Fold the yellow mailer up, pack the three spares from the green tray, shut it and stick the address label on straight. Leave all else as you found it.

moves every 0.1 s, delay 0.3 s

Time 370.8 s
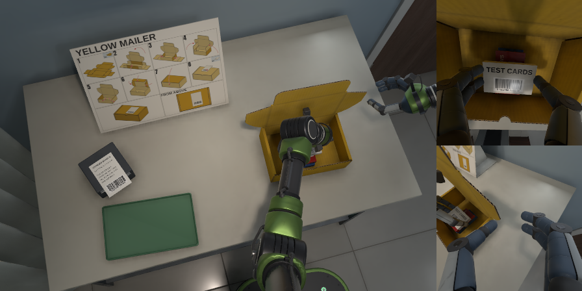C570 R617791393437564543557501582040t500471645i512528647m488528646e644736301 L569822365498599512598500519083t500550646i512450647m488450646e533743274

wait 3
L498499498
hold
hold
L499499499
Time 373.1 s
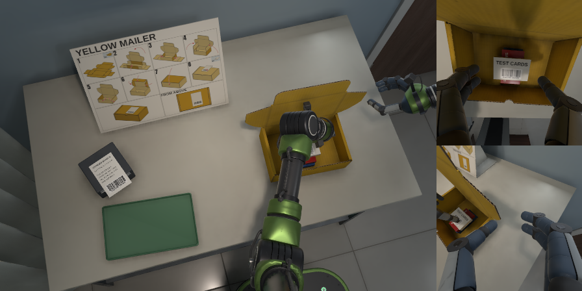C570 R617791393437564543557501582040t500471645i512528647m488528646e644736301 L567808364498599512598500519099t500559646i512442647m488443647e532745270

L477492490507507499500t500492500i500507500m500508500
L455486481514513498500t500488500i500511500m500511500
L435481473520519497500t500488500m500512500
L428480471522521496500t500488500i500511500m500512500
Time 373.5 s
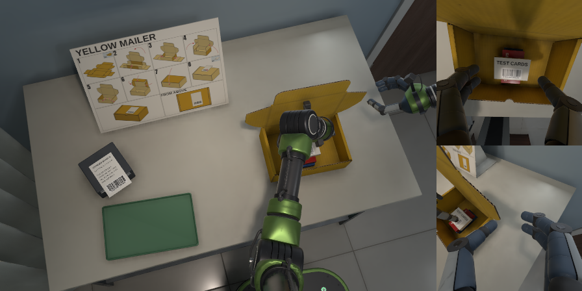C570 R617791393437564543557501582040t500471645i512528647m488528646e644736301 L566808364498599513598499518097t500558646i512443647m488444647e531745269

L425482474523522496500t500488500i500511500m500512500
L424485479523522496500t500488500i500511500m500512500
L423487483523522497500t500488500i500512500m500512500
L423488489523522497500t500495500i500512500m500510500
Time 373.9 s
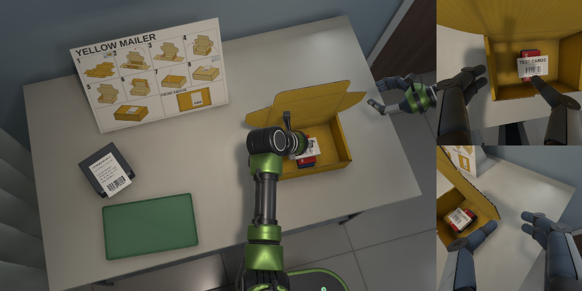C570 R617791393437564543557501582040t500471645i512528647m488528646e644736301 L545802357508594534600493496068t500542646i512457647m488458647e524750252

L432485506523522497500t500495500i500505500m500505500
L444483526523522496500t500496500i500505500m500504500
L464481548523522496500t500494499i500503499m500503499
L482482559522521497500t500498500m500502500
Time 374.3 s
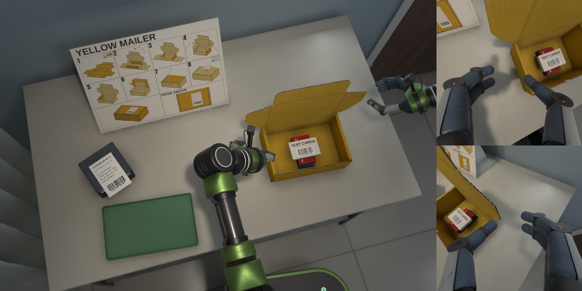C570 R617791393437564543557501582040t500471645i512528647m488528646e644736301 L521798354523582553595493470046t500533646i512469647m488470647e520750248

L494486547516515498500
L500491527
hold
hold
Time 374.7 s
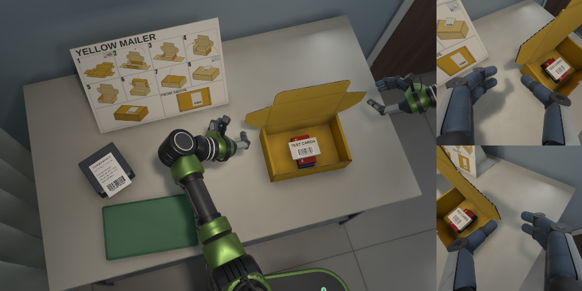C570 R617791393437565543557501582040t500471645i512528647m488528646e644736301 L513792371540566564585499448040t500529645i512472646m488472647e511746266

hold
hold
R485500496502494501500t500505500i500495500m500495500 L515500503501507499500t500495500i500504501m500505500
R470501493503488502500 L531500506502514498500
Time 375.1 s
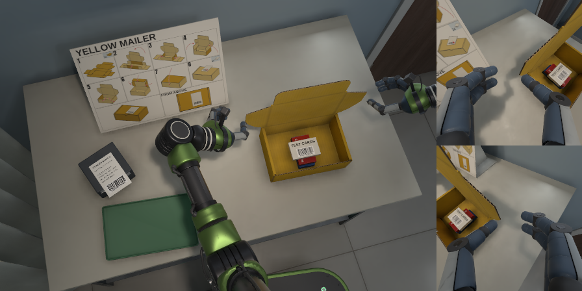C570 R617791393437564543557501582040t500471645i512528647m488528646e644736300 L514791373541564565584500446040t500529646i512472646m488472647e510745268

R462500491502487502500t500505500i500495500 L540499508502514498500t500495500i500504500m500505500
R465500491501490502500i500498500m500499500 L537499507502509498500t500497499
R476499493t500507498i500494499m500495499 L525499504501504499500t500493498i500506499m500505499
Rt500502500i500498500m500498500 Lt500497499i500502499m500502499
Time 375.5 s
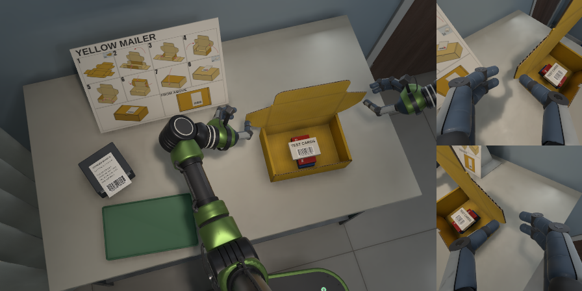C570 R610792391432563539549500587031t500475645i512524647m488524646e642735302 L521791375549563561578500438032t500525646i512475647m488476647e510743272

Rt500506498i500495499m500495499 Lt500495499i500504499m500504499
Rt500497501i500502500m500500501 Lt500503501i500499500m500499500
Li500499501
Rm500501501
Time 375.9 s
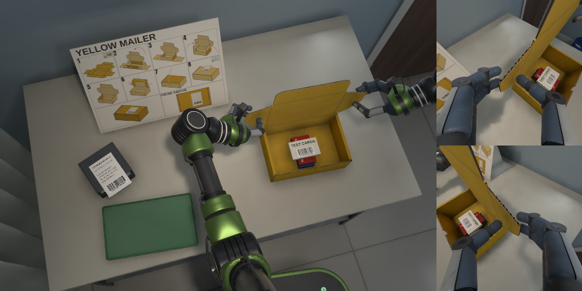C570 R604792390430562536545500589024t500479645i512520646m488521646e640735302 L527791376551562559576500435024t500520644i512479646m488480646e512743273

hold
hold
R500498498
hold
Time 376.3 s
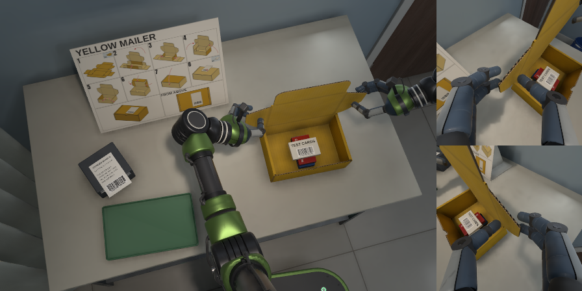C570 R604792390430562536545500589028t500477645i512522646m488522647e640735303 L527791376552562559576499435028t500523645i512478647m488479646e512743273

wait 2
Rt500504500i500497500m500495499 Lt500496500i500505500m500503500
Rt500505500i500496500m500494499 Lm500504500
Lt500496500i500505500
Rt500505500i500496500m500495500 Lt500496500i500506499m500504500
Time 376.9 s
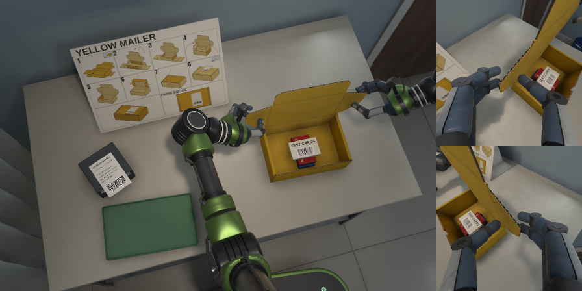C570 R604791390430562536545500589027t500477645i512522646m488521647e640735302 L527791376552562559576499435027t500523645i512478647m488479646e512743273

Rt500505500i500496500m500501500 Lt500496501i500505500m500504501
Rt500505500i500496500 Lt500496500i500505500
Rt500505500i500496500m500502500 Lt500495500i500504500m500504500
Rt500505500i500496500 Lt500494500i500505500m500506500
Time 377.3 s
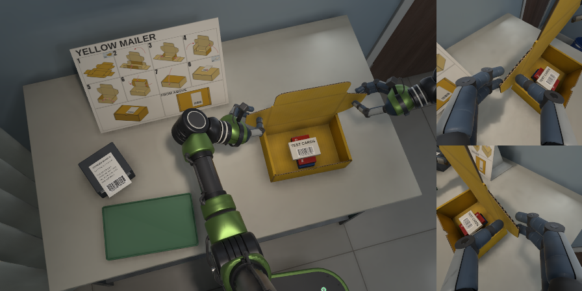C570 R604791390430562536545500589016t500483645i512517646m488517647e640735302 L527791376552562559576499435016t500517645i512485646m488484646e512743273

Rt500505500i500496500 Li500505500m500506500
Rt500505500i500496500 Lt500500499i500505500m500501500
Rt500505500i500496500 Lt500501499i500505500m500500499
Rt500504500i500496500 Lt500494498i500502499m500506498
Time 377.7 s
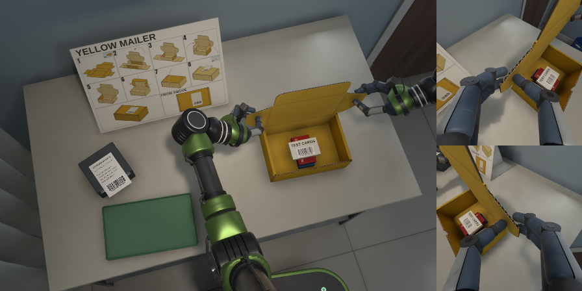C570 R604791390430562536545500589009t500489645i512513646m488519647e640735302 L527791376552562559576499435007t500513646i512490647m488487648e512743273

Rt500499500i500496500 Lt500486496i500506497m500512496
Ri500496501 Lt500480491i500511494m500517493
R500499499t500505498i500498499m500496499 Lt500481491i500511494m500518492
Rt500513494i500493496m500491497 L500499499i500511494m500519492
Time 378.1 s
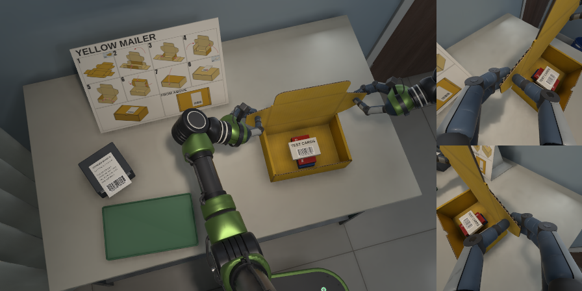C570 R604791390430562536545500589005t500492646i512509647m488519647e640735302 L527791376552562559576499435003t500511645i512495646m488488647e512743273

R499499498500501500500 L500499498500499500500
R500500491502506500500t500512495i500491496m500491497 L503500492502494500500
R501501483504512501500t500511495i500490496m500490497 L506502484505488501500
R500502475505519502500t500513494i500488495m500489496 L510503477505481501500
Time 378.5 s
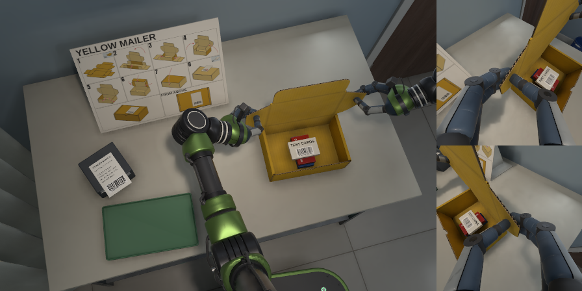C570 R604792390430562536545500589001t500495644i512508646m488517646e640735302 L527791376552562559576500435000t500509644i512496645m488489647e512743273

R498502471505523502500t500514492i500487493m500487495 L514503474505477500500
R493503470504526502500t500515492i500486493m500485495 L519503476504474499500
R489503472503527503500 L522503480504473498500
R484502474503528503500i500485493m500485494 L525503484504472498500
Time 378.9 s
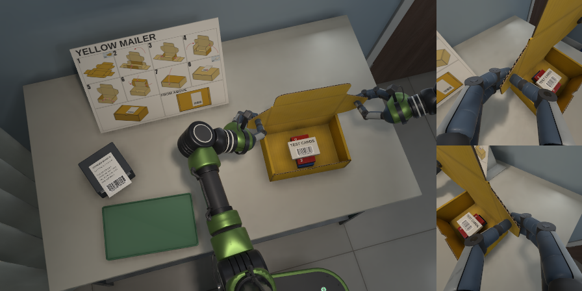C570 R604792385437559549559497580000t500496644i512508646m488517646e638744287 L529792371540559570585503448000t500508644i512496645m488489647e517748259

R480502477503528504500t500513493 L527503487504472498500t500486493i500513494
R478502480503528504500i500483492m500488495 L527503490504472498500m500514494
R477503483504526504500 L527503493504474498500
R479504484507521505500i500481491m500491497 L525505493508479498500i500516493m500511495
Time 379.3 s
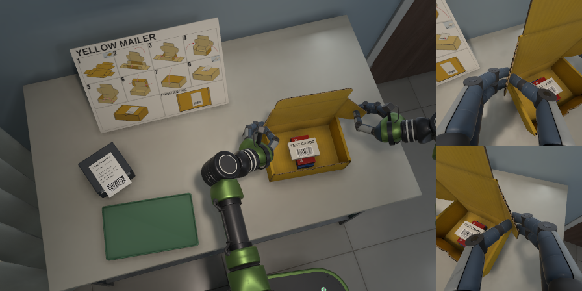C570 R600793377453556568581496559000t500497643i512510646m488514645e634750264 L535792366518556581597504476000t500507644i512493645m488492646e523751240

R483507484511515505500 L522507492512485499500
R490511482515508505500i500479491m500494498 L517512487516492501500
R497515480519503505500i500480492m500495498 L512516482519497503500t500484492i500516493m500509496
R502519480521500504500i500482493 L508519480520500505500
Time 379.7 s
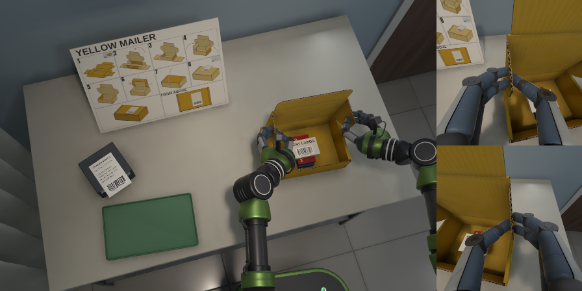C570 R594794373470550581593497536000t500497644i512512647m488511644e633751249 L542793364497549587600502502000t500508645i512491646m488494645e524751230

R504521481522499504500 L505522480521502506500
R505522483523498504500i500481492m500496499 L504524481521502507500
R505524484523498504500i500479491 L503526483521502507500
R505525486523498503500 L502526485521502507500
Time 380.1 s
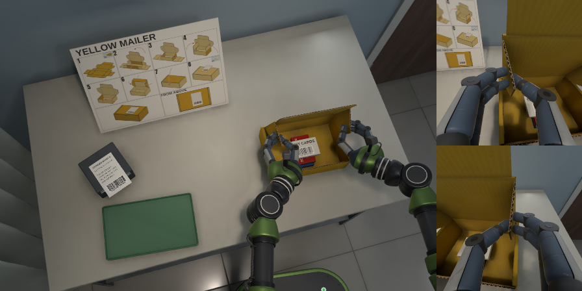C570 R594798368470530591594494533000t500497644i512513647m488511644e634751242 L545797359493529595600505506000t500508645i512490646m488494646e523751224

R504525488522499503500 L501527487522501507500
R505524491522498502500 L499526490521501507500
R505522493520498502500 L498524492519501507500
R504515496515499501500 L497517495513501505500t500485492i500520492m500508496
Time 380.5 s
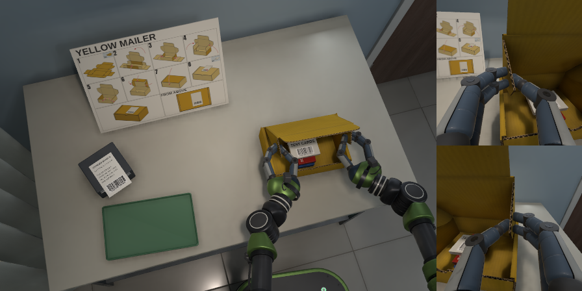C570 R596805363468505595594490532000t500497644i512512647m488511645e634751245 L545804354494505600599510505000t500508645i512490646m488494646e523751227

Ri500478490
R501503498 L499505498
hold
hold
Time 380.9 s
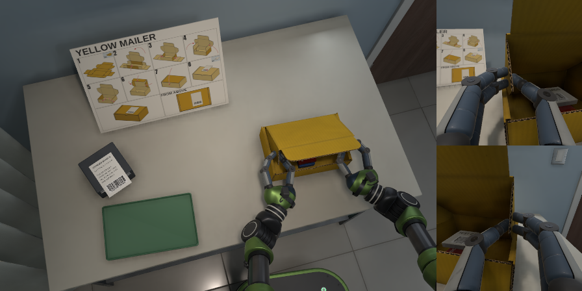C570 R597810362467487594594486531000t500496644i512512646m488511645e633751257 L544809352495487599599514507000t500508645i512492645m488494646e524751237

hold
R500500499t500508496i500489496m500498499 L501502499
R500500498t500501500i500499500m500499500
Rt500498500i500501500m500502500
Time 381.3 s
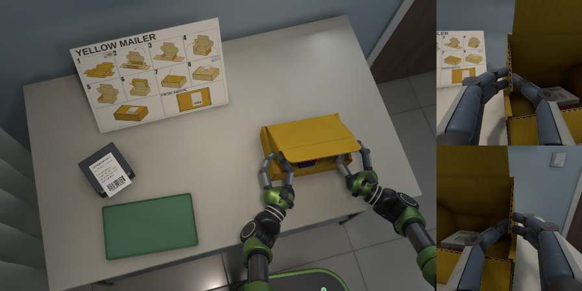C570 R597810361467486594594486531000t500496644i512512646m488511645e633751257 L544809352495486599599514507000t500508645i512492646m488494646e524751237

R502500495t500497500i500503500m500503500
R507502480t500496500i500503500m500504500
R513502463500499498500t500488500i500507500m500509501
R511496451498498491500t500480501i500515500m500518502
R505485449497496483500t500479500i500515500m500518501
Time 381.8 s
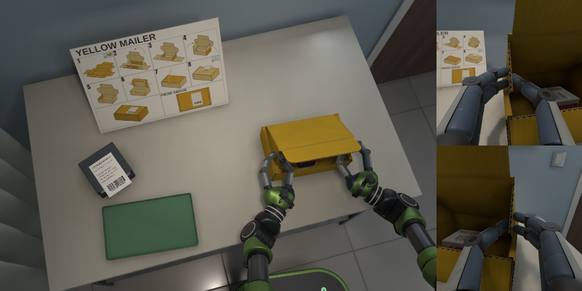C570 R597811360467487594594485531004t500493645i512515647m488513645e633751256 L544810352495486599599514507000t500508645i512492646m488494646e524751237

R494472457496495475500t500485500i500510500m500511501
R486462466495494471500m500503500
R481455474495494470500
R479451478495494469500
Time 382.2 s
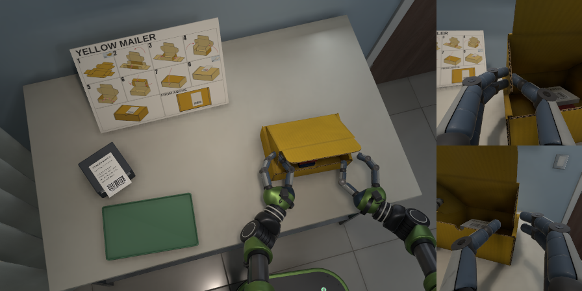C570 R599808345462495592590473535041t500472645i512529647m488530646e632750234 L544810352495486599599514507000t500508645i512492646m488494646e524751238

R478449481496494469500
R477447485496494469500 Li500519491m500507497
R478446490496494470500
R478445495496495470500
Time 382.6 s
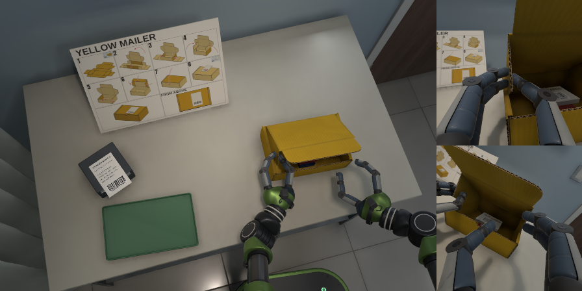C570 R592795337457516589573448545044t500469645i512530647m488530646e637744215 L544810352495486599599514507000t500508645i512492645m488494646e524751238

R479446500496495469500
R478449505495495469500
R477459516495495469500
R474472527495495469500
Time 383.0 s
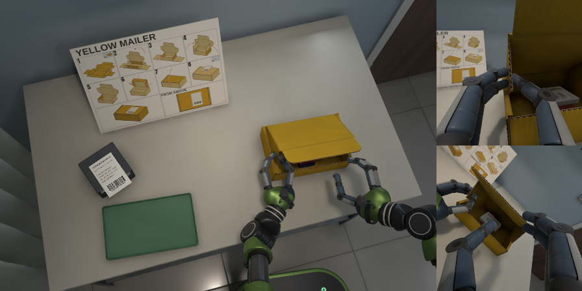C570 R584778334459535584549430553044t500469645i512530647m488530646e647744216 L544810352495486599599514507000t500508645i512492645m488494646e524751238

R472489537495495468500
R471501543494495468500
R471509545494495468500
R472511543494495470500
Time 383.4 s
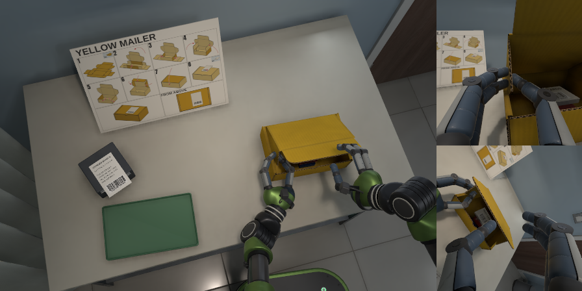C570 R576768341469552579519422559044t500469645i512530647m488530646e642750237 L544810352495487599599514507000t500508645i512492645m488494646e524751238

R480508531496496479500
R489504517497498488500
R497501505
hold
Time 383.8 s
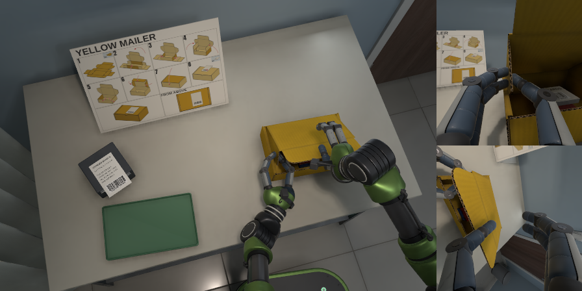C570 R568772355484565574491424564044t500469645i512530647m488530646e626750260 L544810352495487599599514507000t500508645i512492645m488494646e524751237

hold
Lt500484491i500519490m500506498
hold
hold
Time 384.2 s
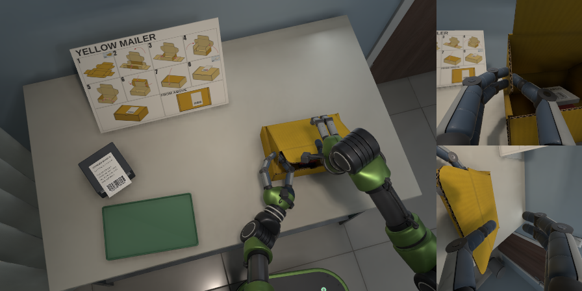C570 R567772356486567573487426566044t500469645i512530647m488530646e623750263 L544810352495487599599514507000t500508645i512493645m488494646e524751237

R501500500
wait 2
R504510487498500500500
R506520476497501500500
R507525472496501499500
R506523477496501499500
R504521484496500499500 L501500499500500501500
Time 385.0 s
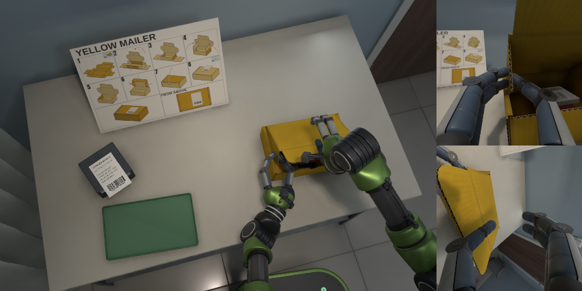C570 R568774355486567572487426566044t500469645i512530647m488530646e625750261 L544810352495487599599514507000t500508644i512493645m488494646e524751237

R503520489t500498501
R502521493496500499500
R502523496495500499500t500497501
R501524499495500499500t500495501
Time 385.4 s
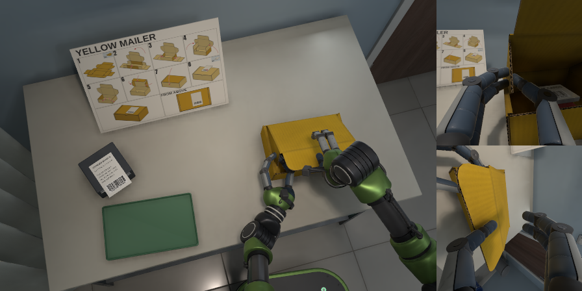C570 R569781348487571570487429570042t500471645i512530647m488530646e628751257 L544810352495487599599514507000t500509645i512493645m488494646e524751238

R500525502496499499500
R499525504497499499500t500492501 L500498500
R499523506497500499500t500491502
R500513503499500500500t500490502
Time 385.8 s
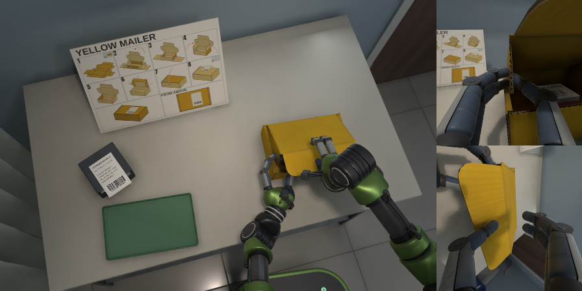C570 R570788347488574566487433573039t500474645i512530647m488530646e627751258 L544810352495487599599514507000t500509645i512494644m488495646e524751238

R501501499501500500500t500490502
R502488495503500501500t500492501
R502480494 Lt500482490i500517492m500504498
R502483495
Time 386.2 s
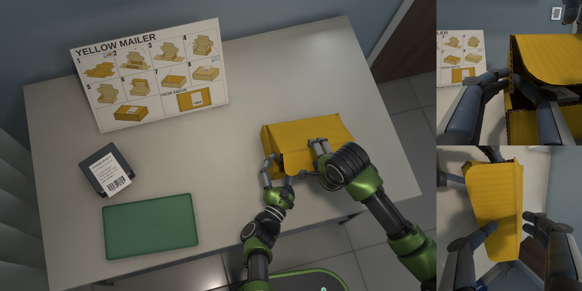C570 R569793348488576564486435575044t500469646i512530647m488530646e627751259 L544810352495487599599514507000t500509645i512494644m488495646e524751238

Rt500498500
R500496499501500500500t500499500
Rt500501500
Rt500502500
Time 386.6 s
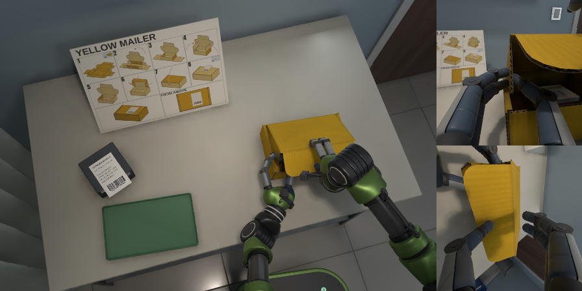C570 R570789347488575565487433573049t500464646i512530647m488530646e628751257 L544810352495486599599514507000t500509644i512493645m488494646e524751238

Rt500503500
Rt500503500 Lt500491496i500509496m500502499
Rt500503500 L501499498t500501500i500501500m500500501
Rt500503499 L501500498t500502500i500499500m500498500
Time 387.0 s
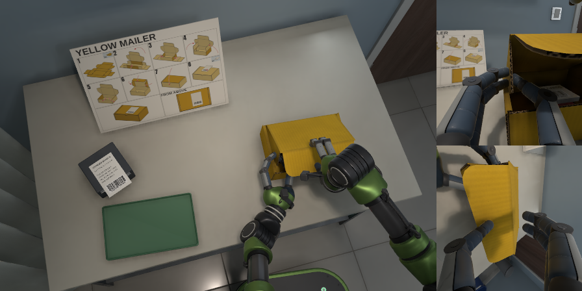C570 R569788347488574566487433573048t500465646i512530647m488530646e628751257 L544810352495487599599514507000t500509644i512493645m488494646e524751238

L501500497t500502500i500498500m500497500
L501501488t500503500i500497500m500496500
L501503471t500508500i500492500m500490500
L491502462496499498500t500514500i500484500m500484500
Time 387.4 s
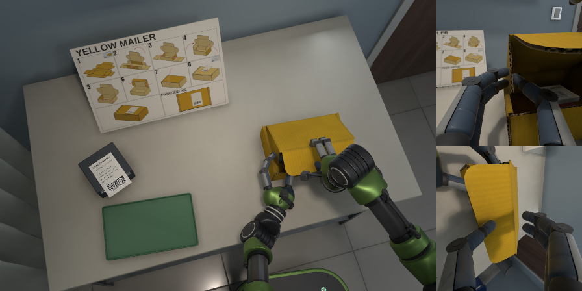C570 R569788347488574566486433573044t500469645i512530647m488530646e628751257 L544810352495487599599514507002t500511645i512491645m488493646e524751237

Rt500499501 L474498465488498493500i500487501m500486500
L458493484480496489500i500491501
L450489508475495486500i500496501
Rt500498501 L452489532472494485500
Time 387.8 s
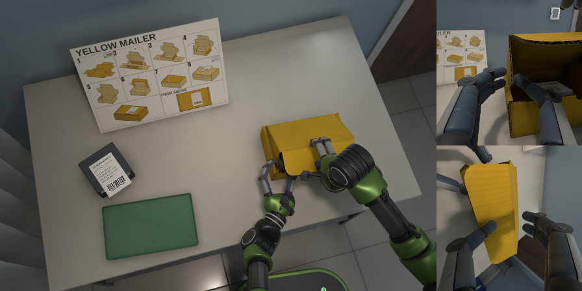C570 R570788347488574566486433573043t500470645i512530647m488530646e628751257 L543811344495489599599514507022t500521645i512482645m488482646e523751227

R501500500 L461491550470493484500
Rt500497500 L472494561469493484500
L481496567469493484500
L488497570469493484500
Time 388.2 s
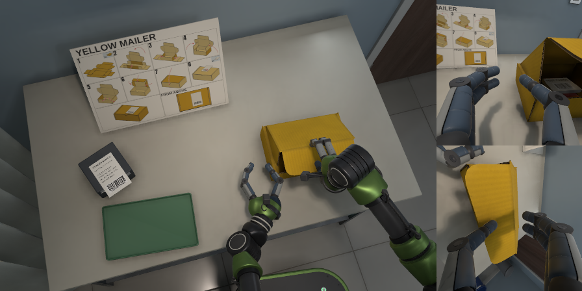C570 R569788346488574566486433573042t500470646i512530647m488530646e628751257 L529809347491517598600502509033t500526645i512476646m488476646e526750222

L493498570469493483500
Rt500498500 L504499568468493483500
L519501562468493483500
L536503552468494483500
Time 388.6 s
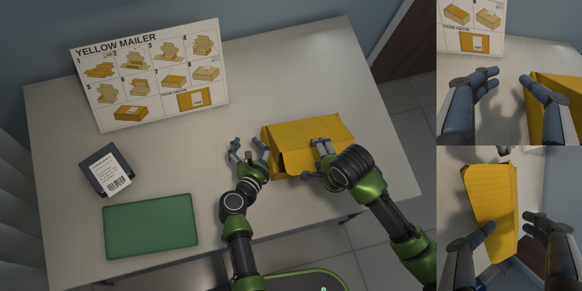C570 R569788347488574566487433573043t500469645i512530647m488530646e628751257 L523809368491550586598489517033t500526645i512475646m488476646e523751241

Rt500498501 L551505540469494483500
L560506530469494484500
Rt500498501 L565508523469494484500
L563510514472495485500
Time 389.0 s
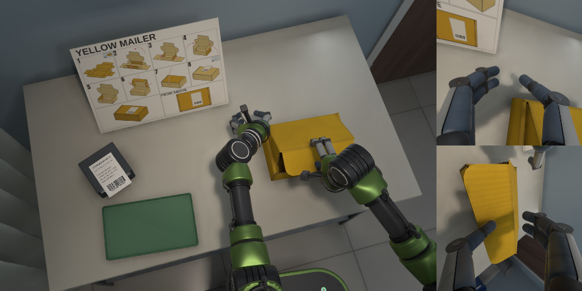C570 R569788347488574566486433573044t500469645i512530647m488530646e628751257 L529810388497578563594480529033t500526645i512475646m488476646e522746267

L556513501478496488500
L542512492486497492500
L524508491
L510503494
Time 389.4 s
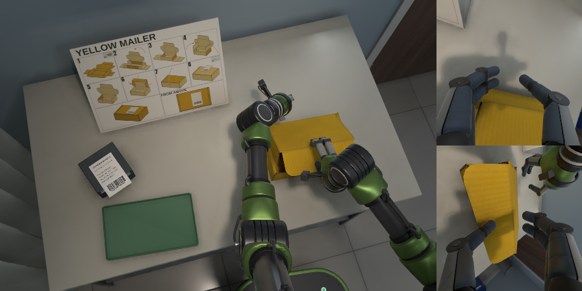C570 R570788347488574566487433573044t500469646i512530647m488530646e628751257 L549814394508594535588477542033t500526645i512475646m488476646e527736287

L503500497499500499500
hold
Lm500499500
R500501500
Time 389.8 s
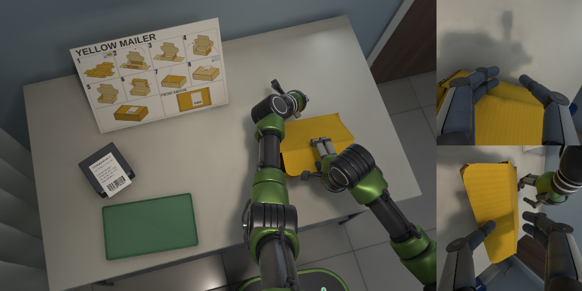C570 R570788347488574566487433573044t500469646i512530647m488530646e628751257 L558817392512596526586477546033t500526645i512475646m488476646e529735289

R499506501t500499500
R499513502499499500500
R499519505498499500500 Lm500499501
R498521508497499499500t500499500
